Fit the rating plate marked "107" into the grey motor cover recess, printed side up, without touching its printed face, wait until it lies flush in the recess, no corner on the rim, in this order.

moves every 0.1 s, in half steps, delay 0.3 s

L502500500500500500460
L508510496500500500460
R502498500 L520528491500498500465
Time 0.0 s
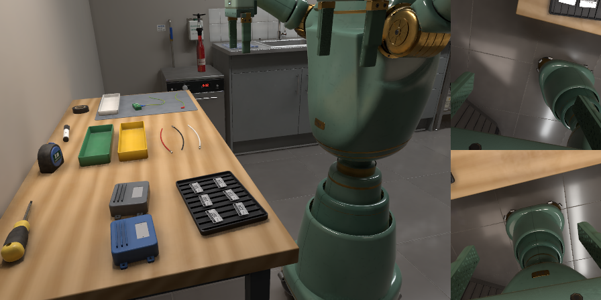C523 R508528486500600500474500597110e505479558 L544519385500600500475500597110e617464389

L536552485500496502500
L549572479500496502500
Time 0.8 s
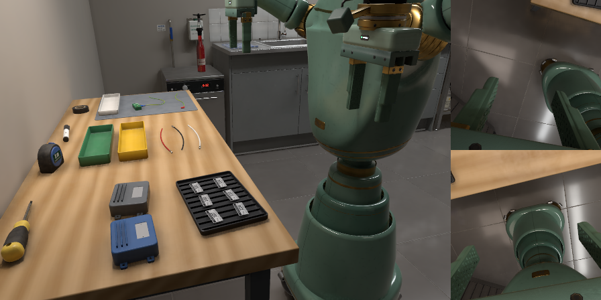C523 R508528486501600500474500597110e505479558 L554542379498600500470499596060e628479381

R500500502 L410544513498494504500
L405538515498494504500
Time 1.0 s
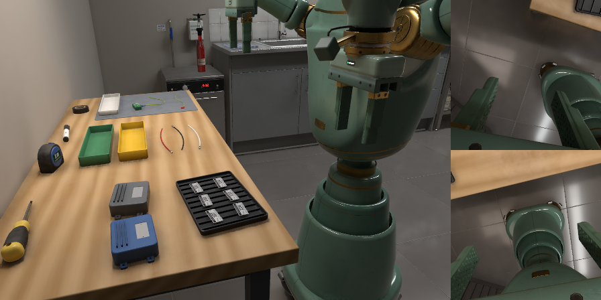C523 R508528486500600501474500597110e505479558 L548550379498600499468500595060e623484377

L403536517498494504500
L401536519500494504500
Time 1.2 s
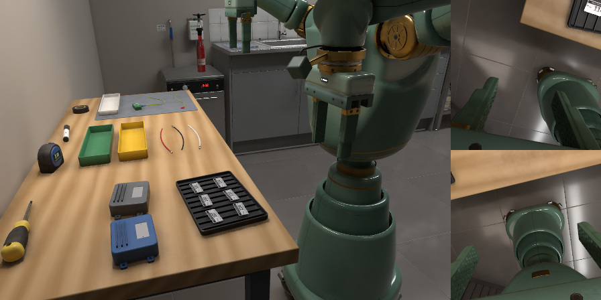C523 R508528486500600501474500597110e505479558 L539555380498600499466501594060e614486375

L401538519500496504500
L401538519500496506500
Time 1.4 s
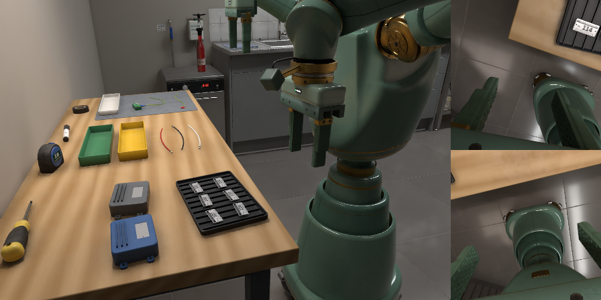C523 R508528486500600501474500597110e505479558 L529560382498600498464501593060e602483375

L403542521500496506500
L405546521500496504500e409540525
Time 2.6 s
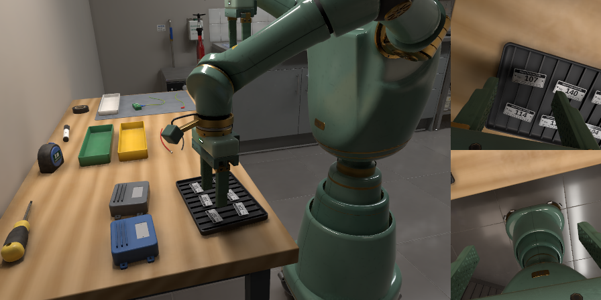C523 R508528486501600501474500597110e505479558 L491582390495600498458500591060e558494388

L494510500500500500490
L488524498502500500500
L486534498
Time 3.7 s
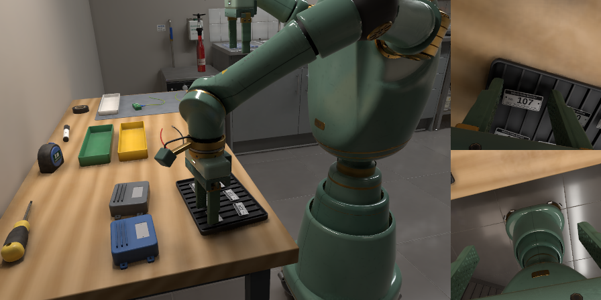C523 R508528486501600501474500597110e505479558 L487593390496600498457500590050e553501390

hold
hold
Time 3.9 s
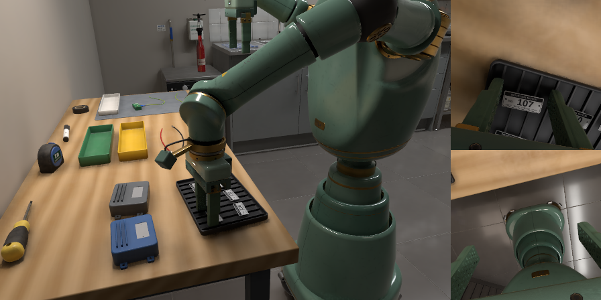C523 R508528486501600501474500597110e505479558 L487594390496600498457500590050e553502390

L502502500500500500497
hold
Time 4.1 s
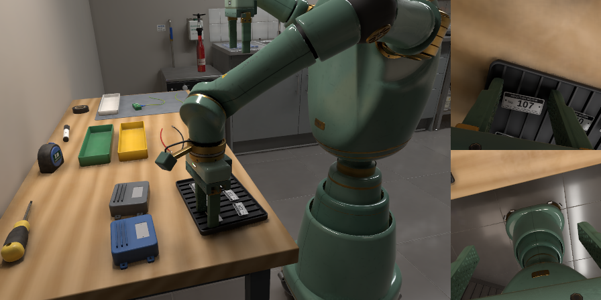C523 R508528486501600501474500597110e505479558 L487594390495600498457500591050e553502390

L502502500500500500497
hold
L502502500500500500497
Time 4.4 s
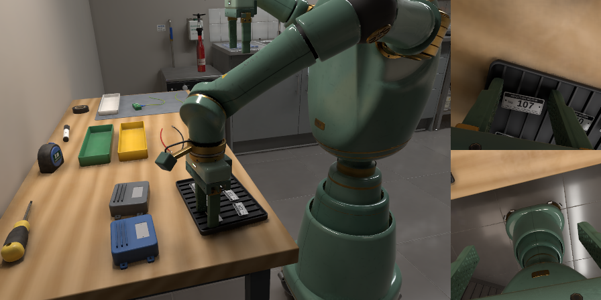C523 R508528486501600501474500597110e505479558 L487594390495600499457499591047e553502390

hold
L500496500
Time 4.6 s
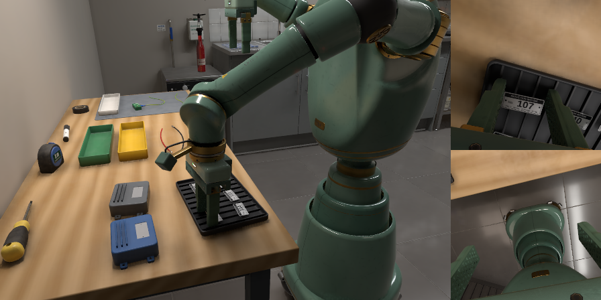C523 R508528486501600501474500597110e505479558 L487594390495600499457499591045e553502390

L498486500498502502500
L488472504498506506500
L476458511496510510500
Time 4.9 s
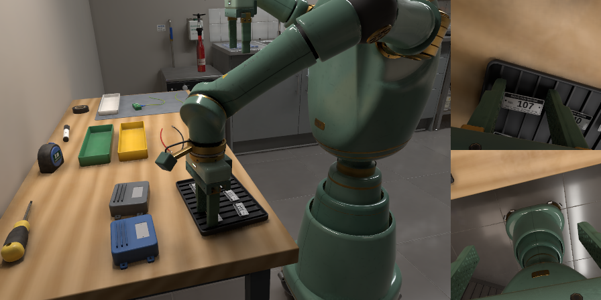C523 R508528486501600501474500597110e505479558 L487594390495600499457499590044e553502390

L453452519496512512500
L431450528494516514500e484504516
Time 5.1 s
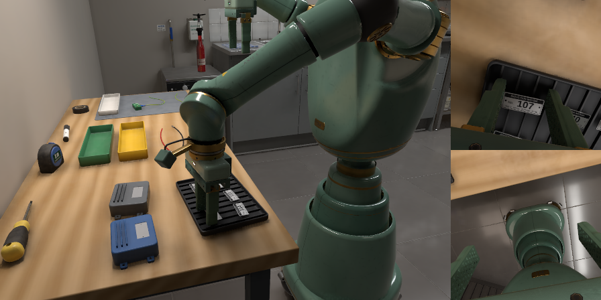C523 R508528486501600501474500597110e505479558 L487592390494600498459499591044e553501390

L423458534494518516500e478528511
L449476522496510512500e490526504
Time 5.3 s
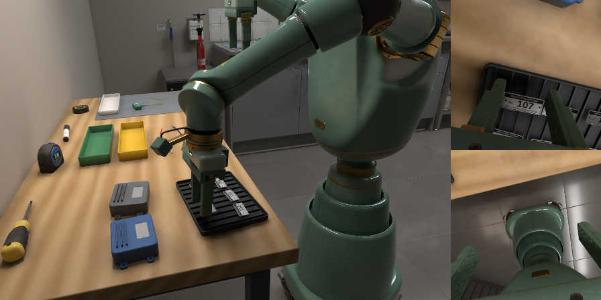C523 R508528486501600501474500597110e505479558 L483588391490599497462499593044e553499390

hold
hold
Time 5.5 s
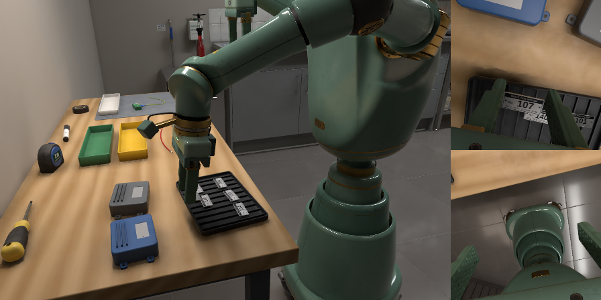C523 R508528486501600501474500597110e505479558 L475582395484599496468499595044e551499392

hold
hold
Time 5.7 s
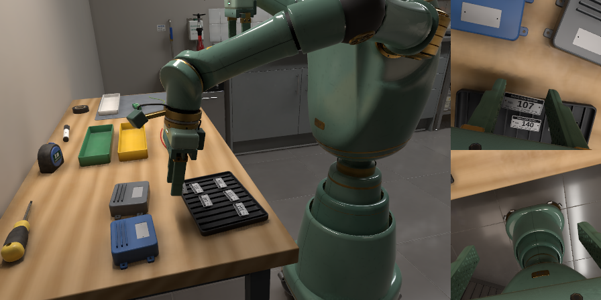C523 R508528486501600501474500597110e505479558 L471581397481598495471499596044e550502393

hold
L516480494500502500500
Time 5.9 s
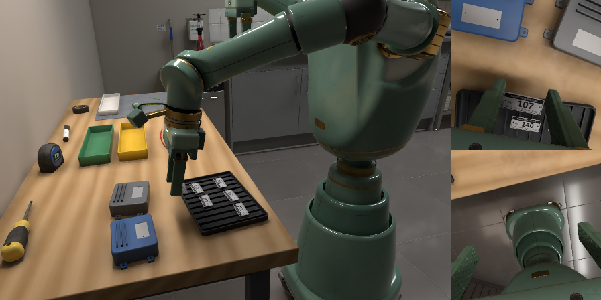C523 R508528486501600501474500597110e505479558 L471581396481598495471499596044e550502392

L532458489
L555436484500502502500
L571424482
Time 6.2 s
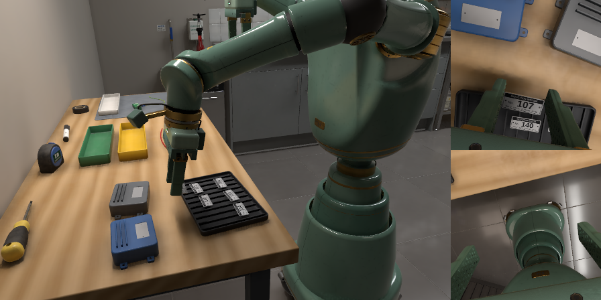C523 R508528486501600501474500597110e505479558 L471581397481598495471499596044e550502392

L583424481500502502500
L589430481
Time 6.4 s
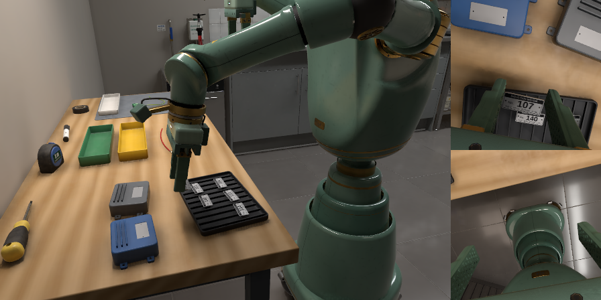C523 R508528486501600501474500597110e505479558 L474577395480598495472499596044e554499390

L595438481500502500500e601482459
L599444481e603494463
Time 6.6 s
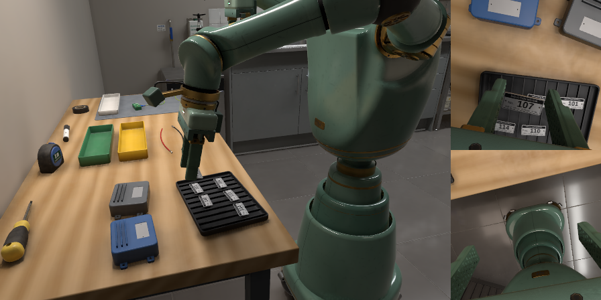C523 R508528486501600501474500597110e505479558 L481569393479598495472499596044e562494385

L603452481500502500500e607510465
L607460483500504500500e609526469
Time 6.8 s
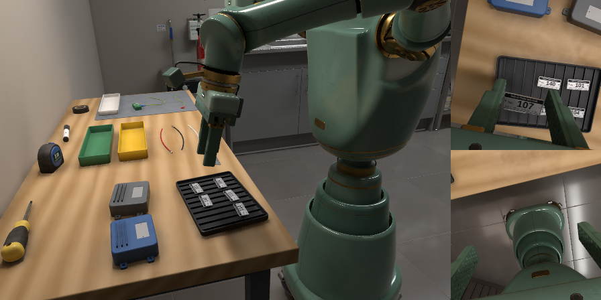C523 R508528486501600500474500597110e505479558 L490561391478597495473499596044e572490381

L610472485e611546473
L612482485500502498500e609568479
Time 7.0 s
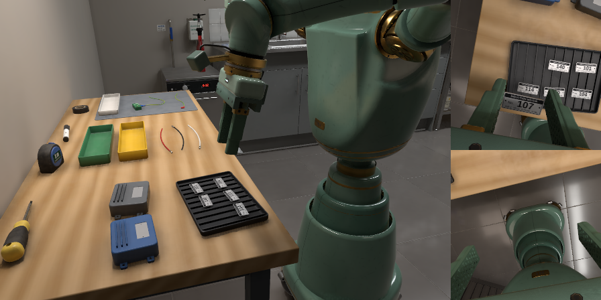C523 R508528486501600500474500597110e505479558 L501555389477597494474499597044e583489376

L613494483498502500500e600598487
L610504485498504500500
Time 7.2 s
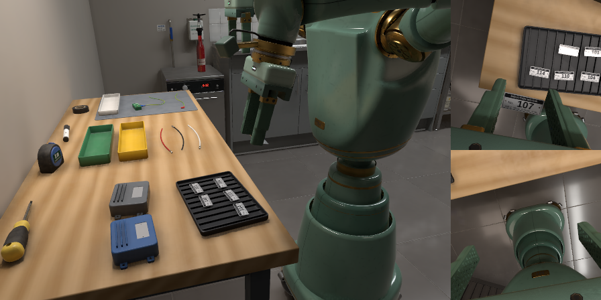C523 R508528486501600500474500597110e505479558 L512550386476597494475500597044e596492373

L608518485
L603534481500504498500e571646528
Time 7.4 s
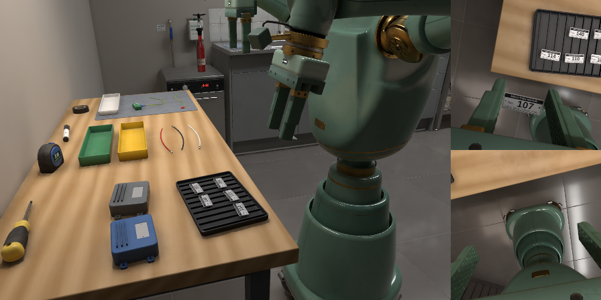C523 R508528486501600500474500597110e505479558 L524548384475597494476500597044e608499370

L585558479e563626542
L559578478498502498500e549608548
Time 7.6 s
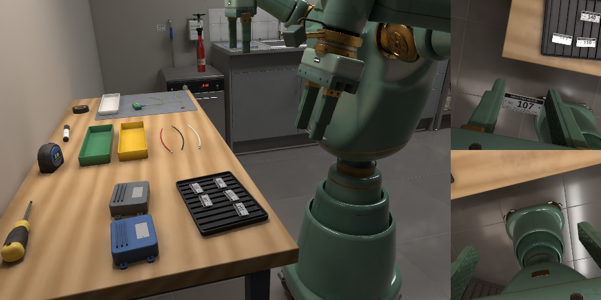C523 R508528486501600500474500597110e505479558 L535548382474596493477500597044e618513369

L502582486498502500500e509574530
L450580494498502500500e470542507
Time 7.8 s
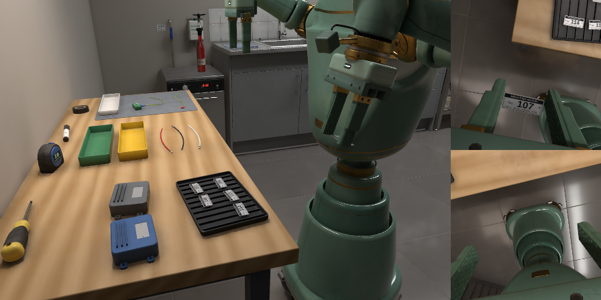C523 R508528486501600500474500597110e505479558 L546551380473596494478500598044e625530372

L412562503498502500500e441502482
L398546511498502502500e425484474
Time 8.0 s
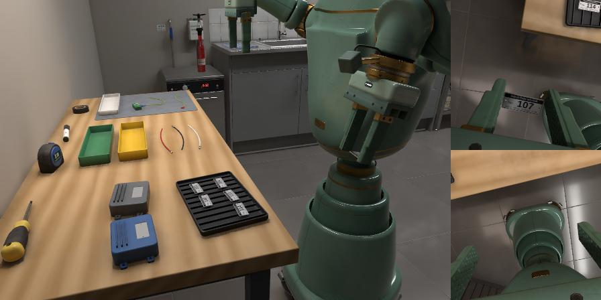C523 R508528486501600500474500597110e505479558 L553559377473596494479500598044e631542378

L396530513496502504500e415486477
L395522517498502504500e404514493
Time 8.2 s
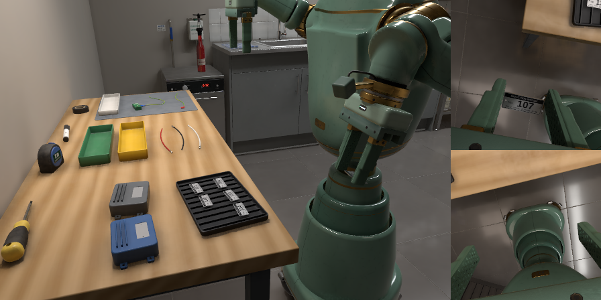C523 R509528486500600501474500597110e505479558 L548568377473596494479501598044e628547379

L393516521498504504500e392540511
L387512525e385548525
